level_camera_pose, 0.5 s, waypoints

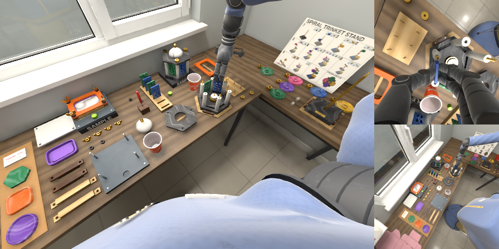R 177 507 654, -3 100 -7, -38 -8 -92, 3, tips 0 -13 177, 15 12 178, -15 12 178. Base. Camera 649, 0 83 56, 100 0 0
R544627414497600493462492408003t500500500i500500500m500500500 B500500500

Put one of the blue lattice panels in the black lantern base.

R544628414497600493463492407000t500515494i500489496m500488495
